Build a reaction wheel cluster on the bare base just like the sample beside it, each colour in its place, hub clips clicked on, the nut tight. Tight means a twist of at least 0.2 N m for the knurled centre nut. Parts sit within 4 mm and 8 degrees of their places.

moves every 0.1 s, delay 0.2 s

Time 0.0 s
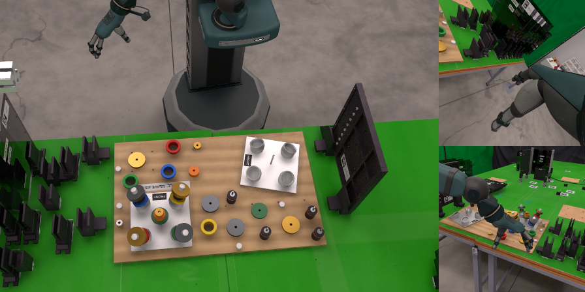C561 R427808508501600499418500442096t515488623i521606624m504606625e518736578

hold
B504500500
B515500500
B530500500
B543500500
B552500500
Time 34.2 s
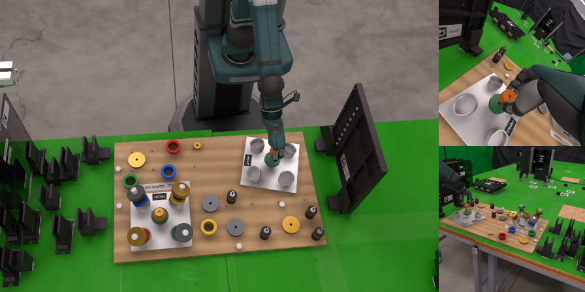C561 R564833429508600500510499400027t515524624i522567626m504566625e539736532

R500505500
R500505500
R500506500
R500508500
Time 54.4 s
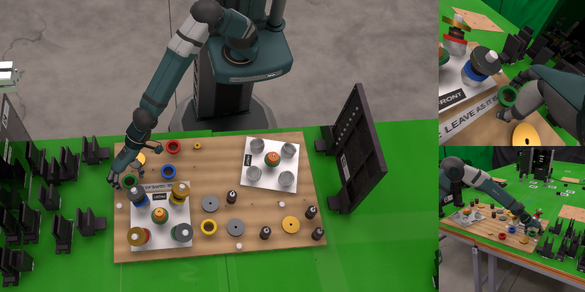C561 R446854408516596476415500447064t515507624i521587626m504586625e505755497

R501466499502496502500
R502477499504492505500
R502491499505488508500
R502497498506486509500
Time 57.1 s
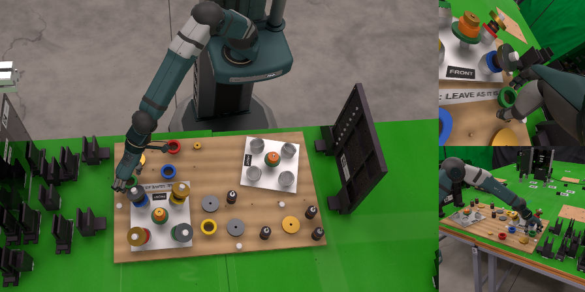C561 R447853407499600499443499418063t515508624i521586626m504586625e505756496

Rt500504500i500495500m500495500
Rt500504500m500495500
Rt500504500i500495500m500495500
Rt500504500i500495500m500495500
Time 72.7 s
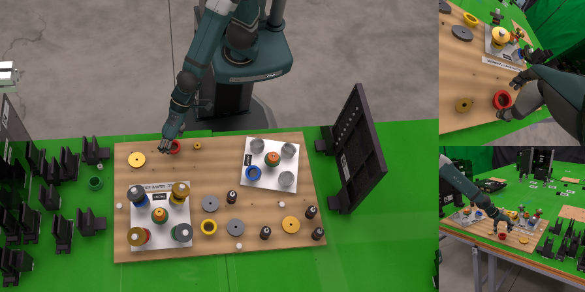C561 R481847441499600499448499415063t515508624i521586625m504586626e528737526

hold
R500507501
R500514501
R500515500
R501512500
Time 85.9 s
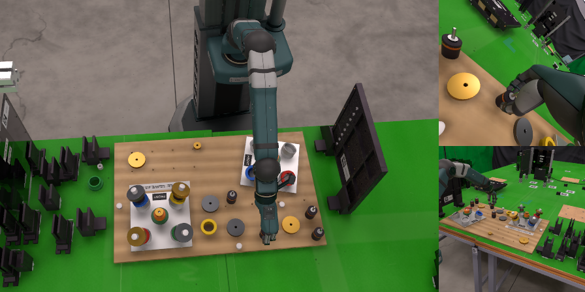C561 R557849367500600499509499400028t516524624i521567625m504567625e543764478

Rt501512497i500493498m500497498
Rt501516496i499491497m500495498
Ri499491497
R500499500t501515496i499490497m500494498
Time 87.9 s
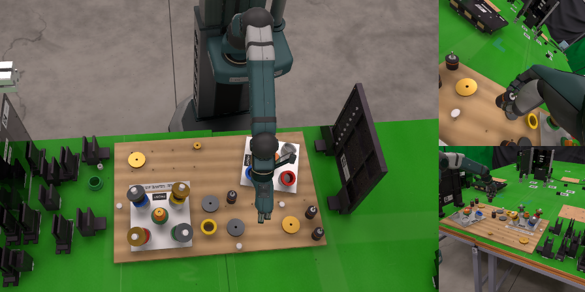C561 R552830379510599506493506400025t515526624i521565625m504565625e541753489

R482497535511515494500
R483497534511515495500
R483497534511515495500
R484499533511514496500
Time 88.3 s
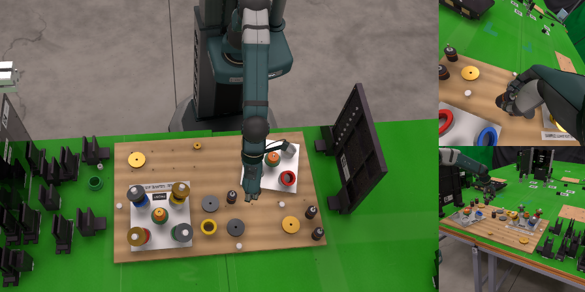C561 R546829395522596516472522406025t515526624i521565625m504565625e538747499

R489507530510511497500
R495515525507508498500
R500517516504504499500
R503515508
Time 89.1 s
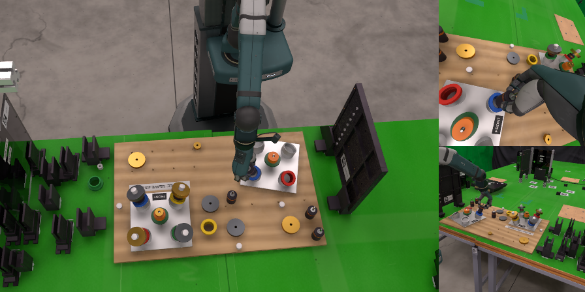C561 R543835413533591525456538419025t515526624i521565625m504566625e537743507

R500500500
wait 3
R500502499
R501505498
R502506499
R502505501
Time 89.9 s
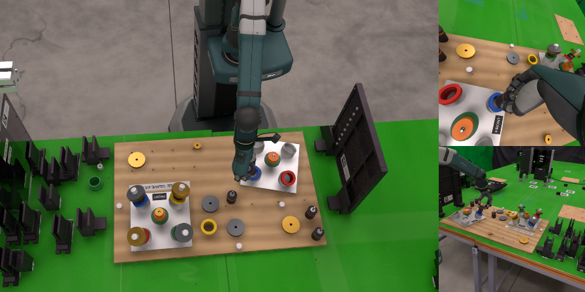C561 R543836413533591525456538419025t515526624i521565625m504566625e537743507

R502504502
R502504502
R502505502
R502506502
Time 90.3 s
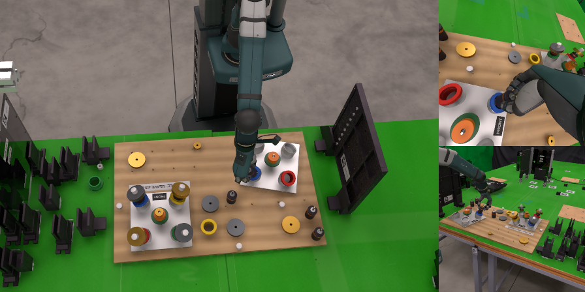C561 R544838413533591525456538419025t515526624i521565625m504566625e537743506

R503508502500500500500
R503509503
R503507503
R502505502
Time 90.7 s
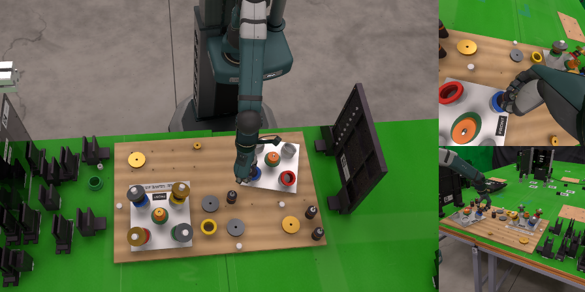C561 R545841413533591525456538419025t515526624i521565625m504566625e537743505

R501503501
R501502500500499500500
hold
hold
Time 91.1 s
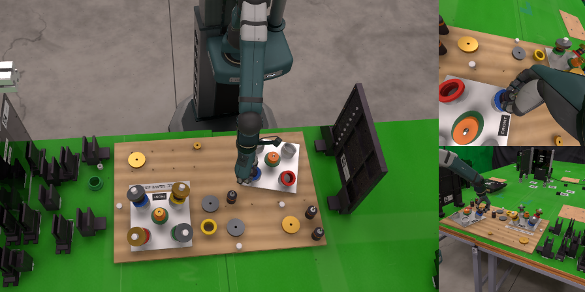C561 R546844414533591525456538419025t515526624i521565625m504566625e537744505

hold
Rt501508499i500495499m500498500
Rt501500500i500499500m500499500
Rt500498500i500502500m500502500
Rt500496500i500504500m500504500
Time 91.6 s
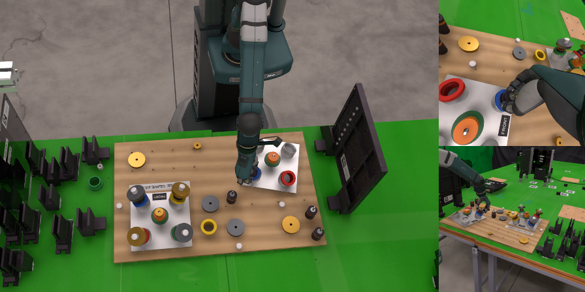C561 R546844414533591525457538418025t515525624i521565625m504566625e537744504

Rt500492500i500510500m500510500
Ri500510500m500510500
Rt500496500i500507500m500506500
Ri500502500
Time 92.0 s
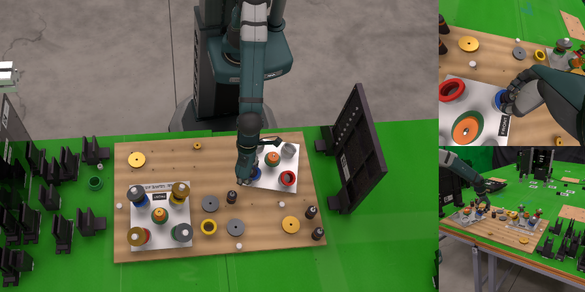C561 R546844414533591525457538418038t515520624i521572626m504572625e537744505

hold
hold
R498494499
R494484496500501500500
R492471491
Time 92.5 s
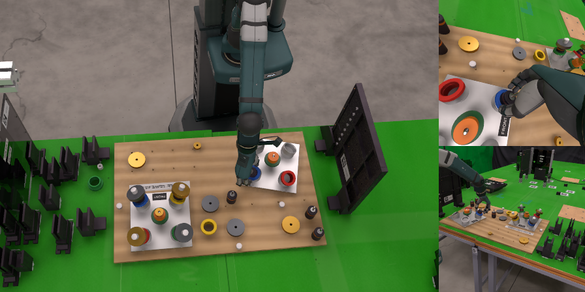C561 R546844414533591525457538418044t515517624i521576625m504576625e537744505

R492461486499499501500
R503466484496495501500
R521482484493489502500
R534495485491485502500
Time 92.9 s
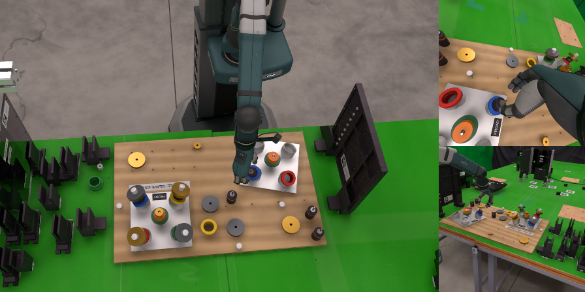C561 R543830410532592524457537417044t515517624i521576625m504576625e537743506

R539500486490484502500
R539500487490484502500
R539500487491484503500
R539501487491484503500
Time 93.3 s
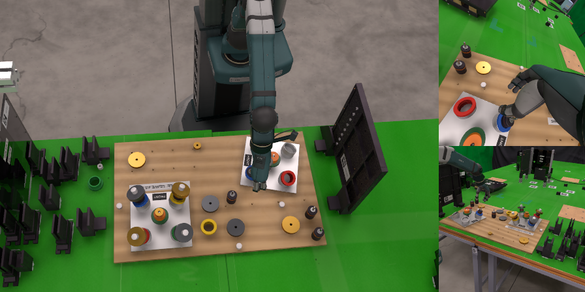C561 R556828403523596518475524406044t515517624i521576625m504576625e540743505

R539501487491484504500
R540500487492483504500
R540500487492483504500
R540500486492484504500
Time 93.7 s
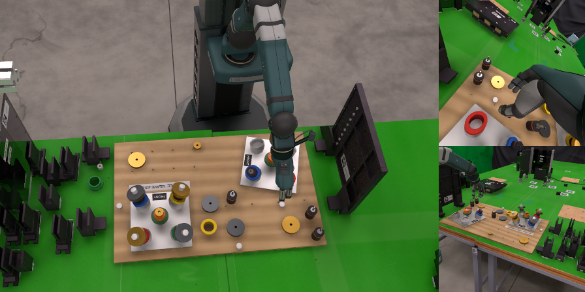C561 R572828396514598510498511401044t515517624i521576625m504576625e544745502

R541500486493484505500
R538505487494485505500
R532512490495487504500
R522516494496491503500
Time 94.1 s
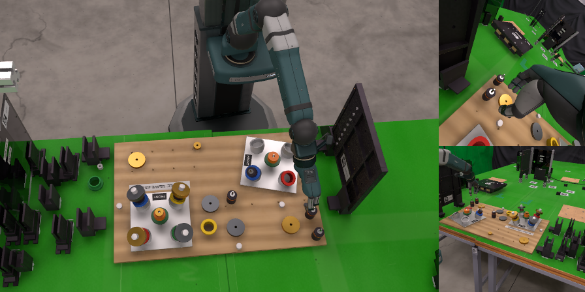C561 R588828388504600503523502403044t515517624i521576625m504576625e550749496

R510516497
R503513500
hold
R500501500500500500500
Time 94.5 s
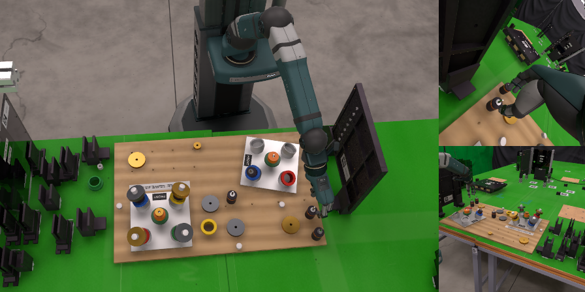C561 R595835385500600499533499406044t515517624i521576625m504576625e554754491

hold
hold
R500500500
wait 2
R500509500
R500519500
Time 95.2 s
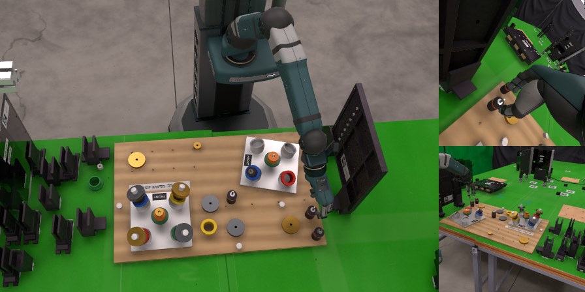C561 R595836386500600499533499406044t515517624i521576625m504576625e555754491

R499525500
R499526501
R499521501
R500515500
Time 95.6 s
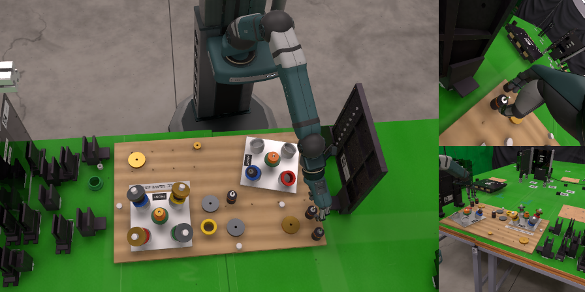C561 R595841385500600499533499406044t515517624i521576625m504576625e555756489

R500508500
hold
hold
hold
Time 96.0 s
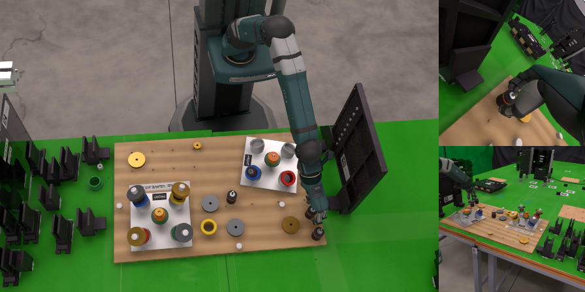C561 R595850386500600499533499406044t515517624i521576625m504576625e556758487

hold
Rt500505500i500495500m500495500
hold
Rt500505500i500495500m500495500
Rt500504500i500494500m500495500
Rt500504500i500495500m500495500
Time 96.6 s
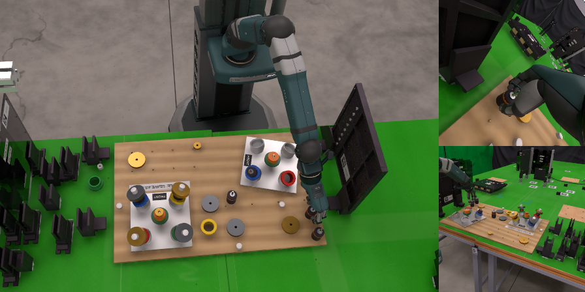C561 R595849386500600499533499406036t516521624i521572626m504572625e556757487

Ri500494500m500495500
Rt500504500i500494500m500495500
Rt499500500i500499500m500499500
Rt500506499i500496499m500498499
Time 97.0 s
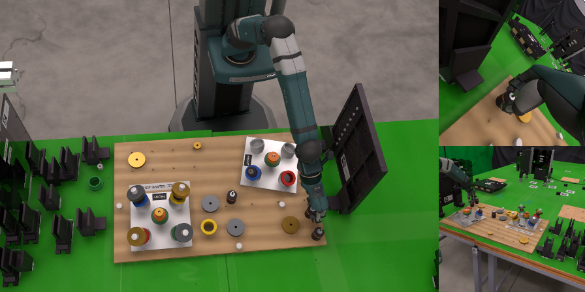C561 R595849386500600499533499406028t516524624i521567626m504568626e556757487

Rt501513497i500493497m500497498
Rt501517496i499491497m500495498
Rt501513497i499493498m500496499
Rt500511498
hold
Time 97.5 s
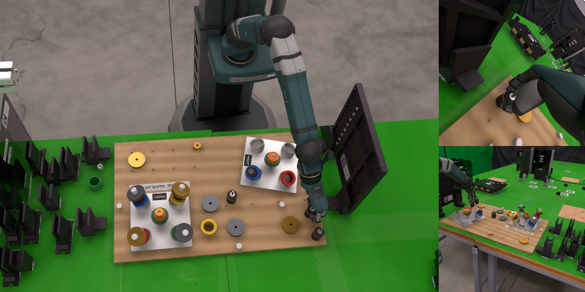C561 R595849386500600499533499406025t516525624i521565625m504566625e556757487

R499497500
R499492500
R500484500
R500477500
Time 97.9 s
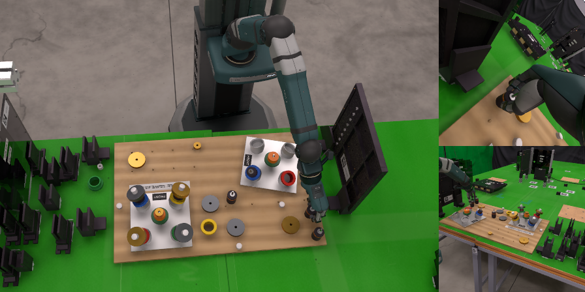C561 R595849386500600499533499406025t515526624i521565625m504566626e556757487

R500478500t501512497i500492498m501495498
R500488500t501513497i500491498m501494498
R500497500t501515496i500490497
Rt501516496
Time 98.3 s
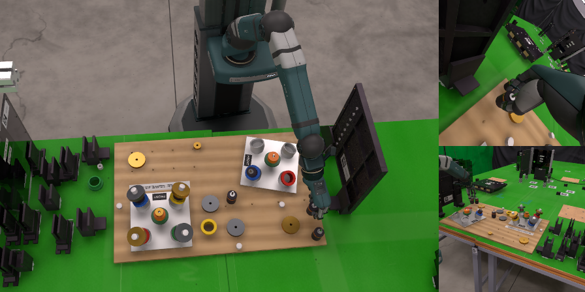C561 R595841386500600499533499406025t515526624i521565625m504566626e555755490

hold
R500493500m500494498
R500482500
R496476506503499502500
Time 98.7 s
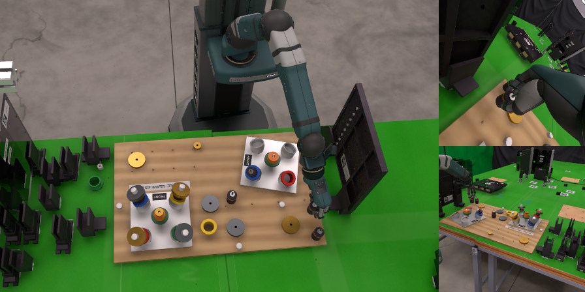C561 R595840386500600499533499406024t515526624i522564625m504566625e555755490

R490477514508496506500
R486482520512494509500
R485489523513493510500
R485494524514493510500
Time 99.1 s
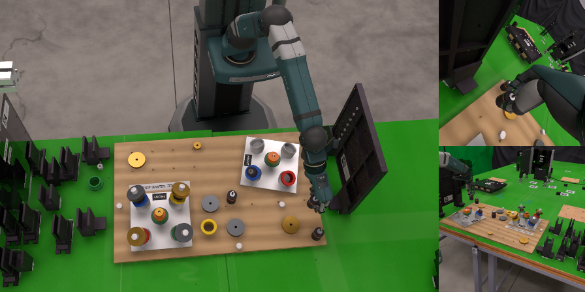C561 R593832389496600504535505407024t515526624i522564625m504566625e554753492

R484496524515493509500
R484502523514493508500
R485511521511494506500
R487516517507497504500
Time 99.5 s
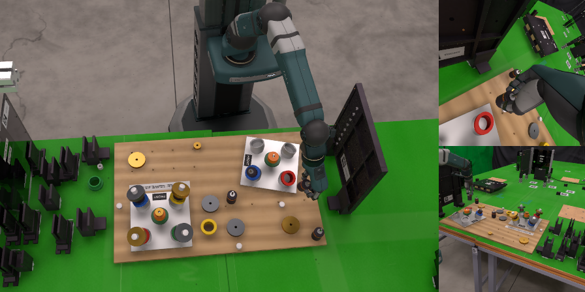C561 R586828400482596523542529414024t515526624i522564625m504566625e553752493

R491516511504499502500
R495511505
R498506502
hold
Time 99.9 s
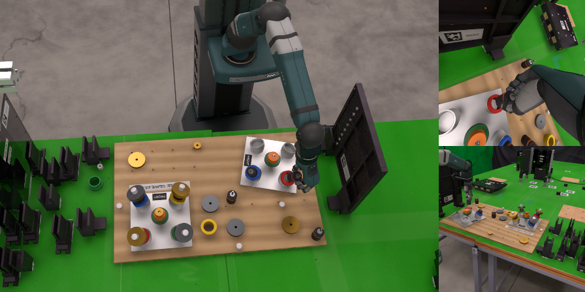C561 R581834408475591532545541420024t515526624i522564625m504566625e552751494

hold
Rt502516496
hold
hold
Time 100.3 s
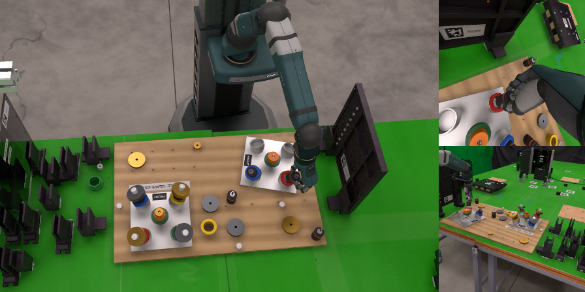C561 R581835408475591533545541421024t515526624i522564625m504566625e552751494

hold
R500502499
R500505499501499500500
R500506500
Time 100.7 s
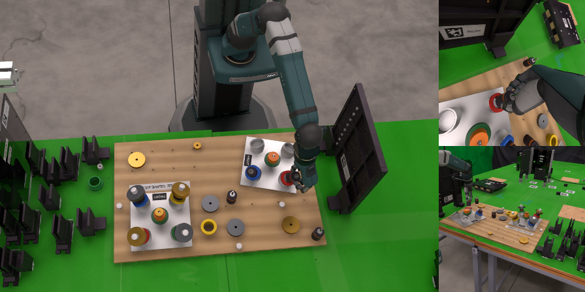C561 R581836408475591533545541421024t516526624i522564625m504566625e552751494

R499505502
R499503502500500500500
R499503502
R498505502
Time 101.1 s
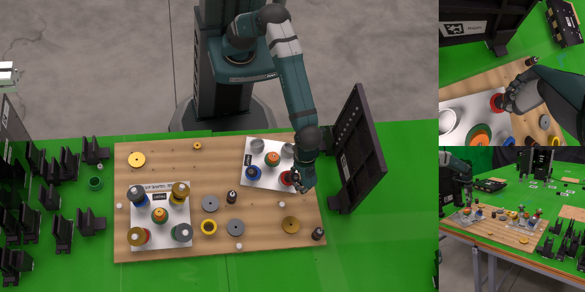C561 R580838409474591533545542421024t516526624i522564625m504566625e552752493

R498507502
R497508503
R497509504
R498507503
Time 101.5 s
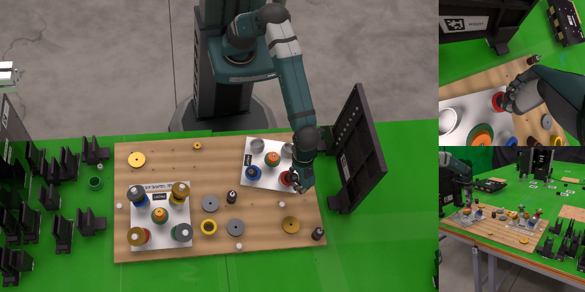C561 R580841409474591533545542421024t516526624i522564625m504566625e552752493

R499505502
R499503501
R499502501
hold
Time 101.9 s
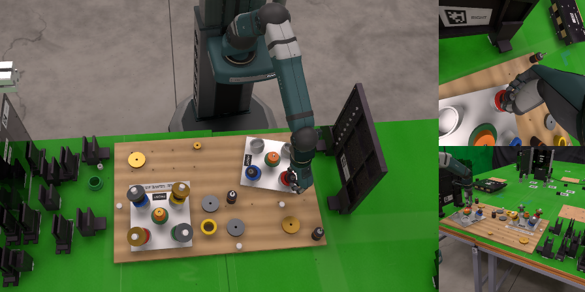C561 R579844411474591533545542421024t516526624i522564625m504566625e552752493

hold
Rt501512497i499493498m500495498
Rt500504499i500498499m500498499
Rt500499500i500501500m500501500
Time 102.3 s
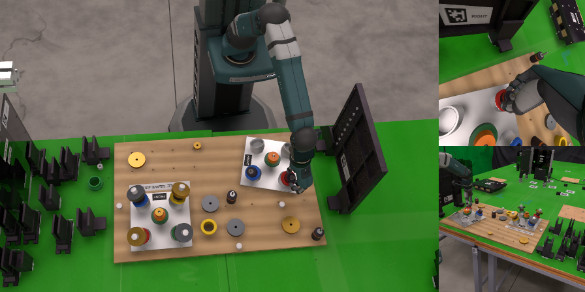C561 R579844411474591533545542421024t516526624i522564625m504566625e552752493

Rt500497500i500503500m500503500
Rt500495500i500505500m500505500
Rt500491500i500511500m500510500
Rt500494500i499509500m500508500
Ri499505500m501504500
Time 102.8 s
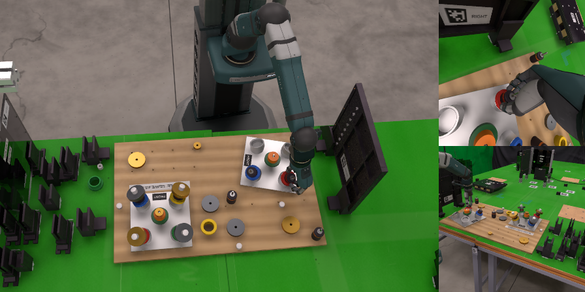C561 R579844411474591533545542421032t516522625i522569625m504570625e552752493

hold
hold
R500498499
R503489496t500501500
R506477492
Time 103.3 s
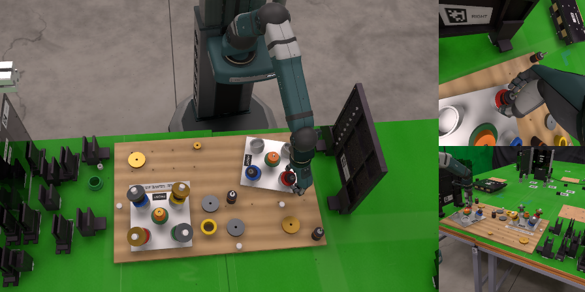C561 R579844411474591533545542421044t516517625i521576625m504576625e552752493

R508463487
R504457484500499500500
R482467487499496502500
R459482493499493503500
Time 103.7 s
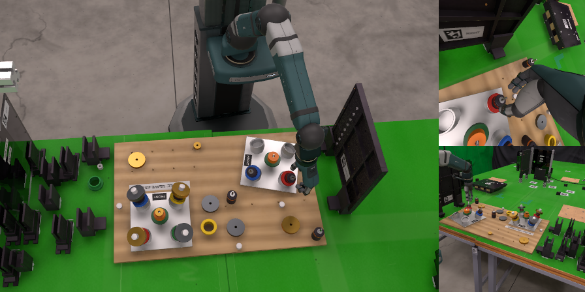C561 R581832406474591533545542421043t516518625i521576625m505576625e552752493

R448493498498492504500
R445499499498492504500
R444500500498492504500
R443500499499491504500
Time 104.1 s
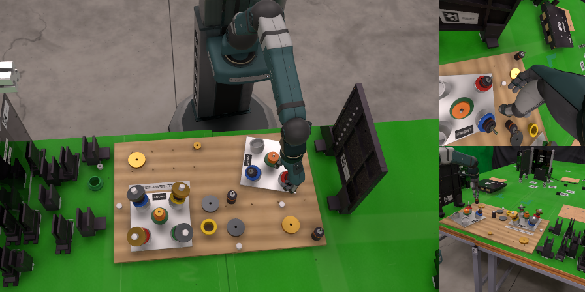C561 R564825404467590528551542425043t516518625i521576625m505576625e547750494

R443501500499491505500
R443501499499492505500
R442501500498492505500
R442501500498492505500
